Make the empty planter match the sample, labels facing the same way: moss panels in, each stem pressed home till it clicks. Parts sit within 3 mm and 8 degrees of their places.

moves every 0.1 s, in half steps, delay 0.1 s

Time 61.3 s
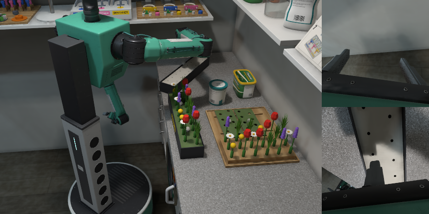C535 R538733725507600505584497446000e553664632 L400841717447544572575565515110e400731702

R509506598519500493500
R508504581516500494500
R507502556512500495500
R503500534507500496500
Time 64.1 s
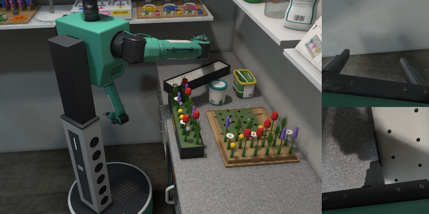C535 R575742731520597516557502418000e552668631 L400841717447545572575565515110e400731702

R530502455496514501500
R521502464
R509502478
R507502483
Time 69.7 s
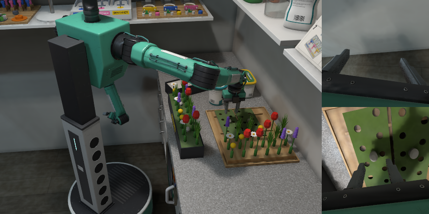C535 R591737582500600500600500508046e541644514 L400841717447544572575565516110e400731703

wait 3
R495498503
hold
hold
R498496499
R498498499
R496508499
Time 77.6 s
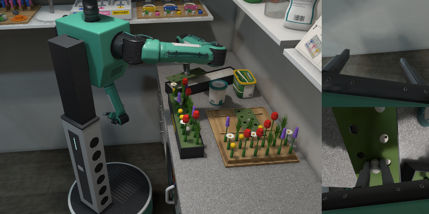C535 R541729677513599490541485410023e566661597 L400840717447544572575565516110e400731702

R499524489499500498500
R493518496
R490514497499500502500
R490512497498502508500
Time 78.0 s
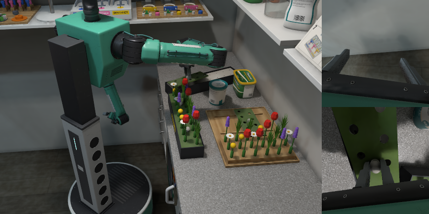C535 R542734674515598488542483411023e566662595 L400841717447544572575565516110e400731702

R494512498497502512500
R495508503501502511500
R495508503510500509500
R496508499517500507500
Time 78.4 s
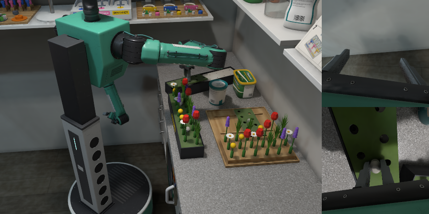C535 R541737674508599487542485410023e565664595 L400841717447544572575565515110e400731702

R499508498521500508500
R499508498515500506500
R499508498509500505500
R498504499
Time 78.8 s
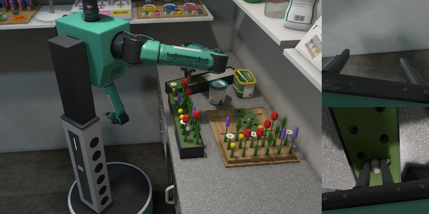C535 R541739674502600499542498409023e566666587 L400840717447544572575565516110e400731702

hold
hold
R499502498500500500516
hold
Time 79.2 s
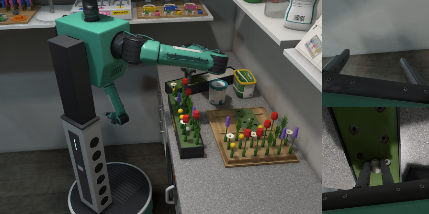C535 R541740674501600501542501409023e566666586 L400841717447544572575565516110e400731702

hold
hold
R498492499
R498478499
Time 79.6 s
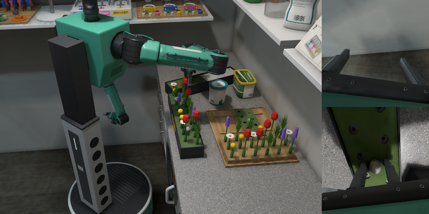C535 R541740674501600501542501409039e566666586 L400841717447544572575565516110e400731702

R498458499
R501434496e507470492
R510420486500496500500e508460481
R522414473500492500500e506460464
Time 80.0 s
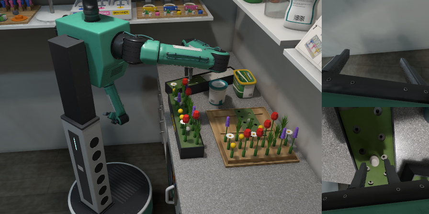C535 R542729673501600501543501410039e567662584 L400841717447544572575565515110e400731702

R538428455500484500500e502464449
R553448438500474500500
R562466429500468500500
R568478424500468500500
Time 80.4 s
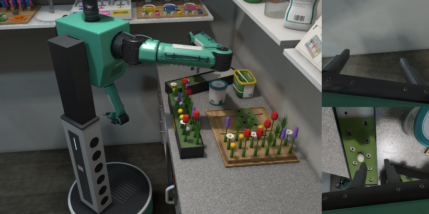C535 R552716662501600502556501417039e567654572 L400841717447544572575565516110e400731702

R567488421498470501500
R567492421498470499500
R565494421498470499500
R565496419500468500500
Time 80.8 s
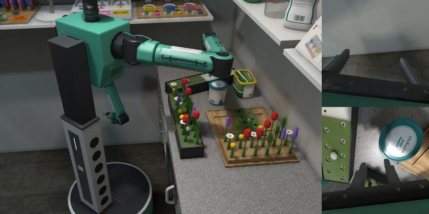C535 R568714644500600502574501433039e564652553 L400841717447544572575565516110e400731702

R566500417500468500508
R563504418498470499500
R563506418498470499500
R561508418500470500500
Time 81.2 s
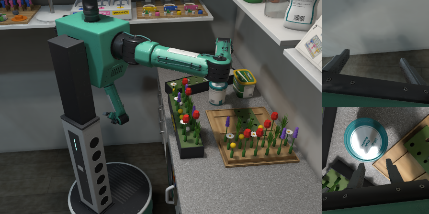C535 R581714628500600501587501450047e558650538 L400841717447544572575565516110e400731702

R562512416500470500500
R559514417499470498500
R559516417499468498500
R559516417500468500500
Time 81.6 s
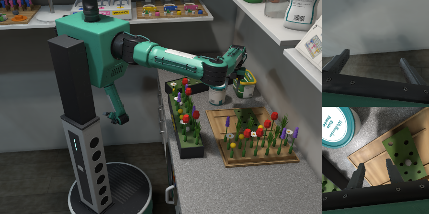C535 R597718608500600501597500474047e552648528 L400841717447544572575565516110e400731702

R557518419500470500500
R557524419498468499500
R553536426498470499500
R545554438501476498500
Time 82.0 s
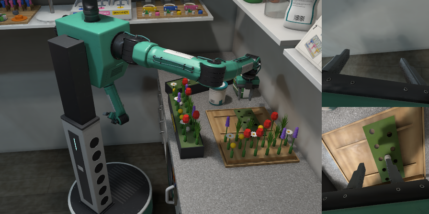C535 R611723590499600500600501498047e549647524 L400841717447544572575565516110e400731702

R532564455501482498500
R516566473
R506554487
R499534496
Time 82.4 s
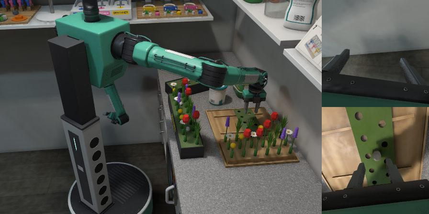C535 R617738581499600500600501509047e550648525 L400841717447544572575565516110e400731702

R496518499
hold
hold
hold
hold
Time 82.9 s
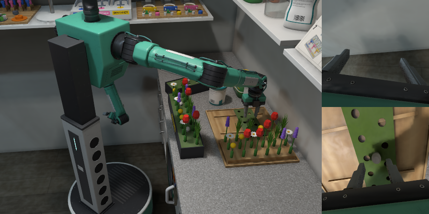C535 R617742581500600500600500508047e551650526 L400841717447544572575565516110e400731702

hold
R495496503
hold
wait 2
R500510500502500499500
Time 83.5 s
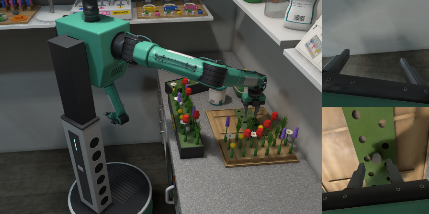C535 R617741581500600500600500508047e551649526 L400841717447544572575565516110e400731702

R502524501504500495500
R500530500504500495500
R500528500
R498526499
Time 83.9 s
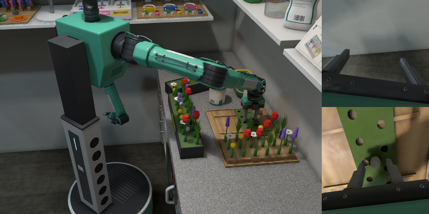C535 R618747581502600503600498508047e552650527 L400841717447544572575565516110e400731702

R498520499
R496510499
hold
hold
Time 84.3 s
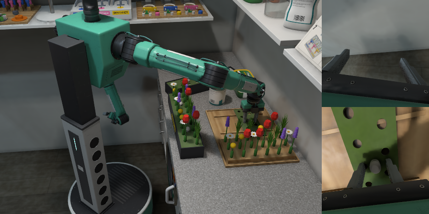C535 R618751581502600503600498508047e553652529 L400841717447544572575565515110e400731702

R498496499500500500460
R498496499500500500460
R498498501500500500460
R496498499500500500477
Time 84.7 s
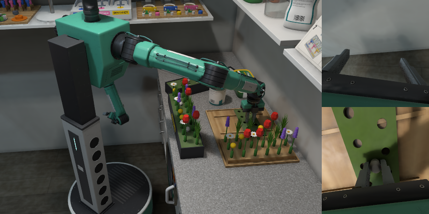C535 R618751581502600503600498508023e553652529 L400841717447544572575565516110e400731702

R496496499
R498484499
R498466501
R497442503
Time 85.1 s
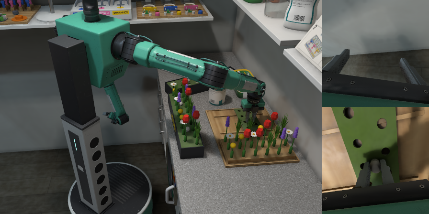C535 R618749581502600503600498508023e552651528 L400841717447544572575565516110e400731702

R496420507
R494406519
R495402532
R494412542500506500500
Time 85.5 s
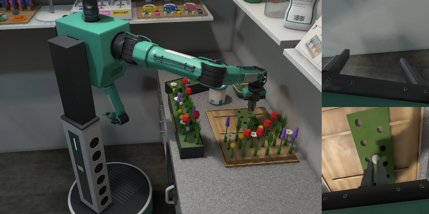C535 R618731584502600503600498508000e550648525 L400841717447544572575565516110e400731702

R492448533500508500500
hold
hold
hold
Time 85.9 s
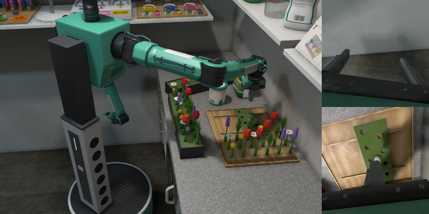C535 R617722589502600503600498505000e550647525 L400841717447544572575565515110e400731702

R497506489500498500540
R500516479498496501540
R502534465498496501536
R502552459497494503500
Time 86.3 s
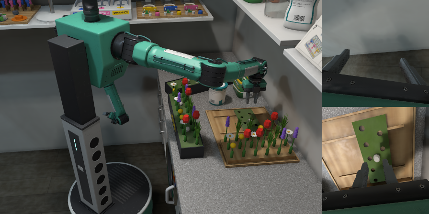C535 R617725586502600502600498507043e550647524 L400841717447544572575565516110e400731702

R501560467
R501556484500498500500
R498542491
R497522497
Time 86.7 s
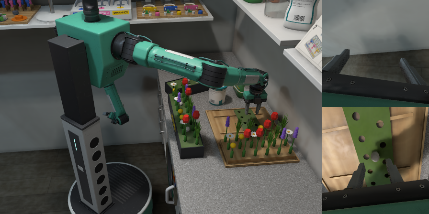C535 R618739580500600501600500509046e551649525 L400841717447544572575565516110e400731702

R496508501
hold
R496498499
hold
hold
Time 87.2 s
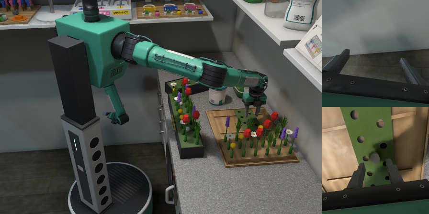C535 R618741580500600501600500509046e551650526 L400841717447544572575565516110e400731702

hold
R498510501502500499500
R498526501
R496532499502500499500
R496530499
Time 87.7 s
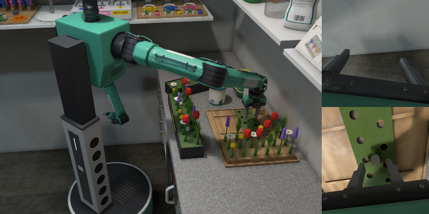C535 R618744580501600502600499509046e551650527 L400841717447544572575565516110e400731702

R496526499501500498500
R498520499
R498510499
R496502501
